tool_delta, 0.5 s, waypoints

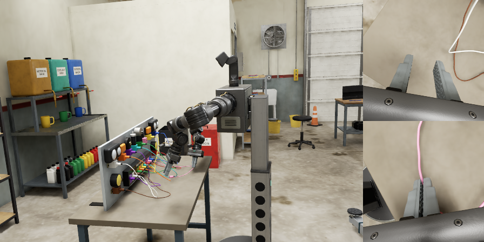R 51 735 2245, -23 89 -40, -87 0 49, 2. L -116 581 1686, -42 91 -9, -20 0 98, 33. Base. Camera 1584, -1 17 98, 100 5 0

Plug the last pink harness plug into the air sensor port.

R411503478509500484501 L500500499 B500500500
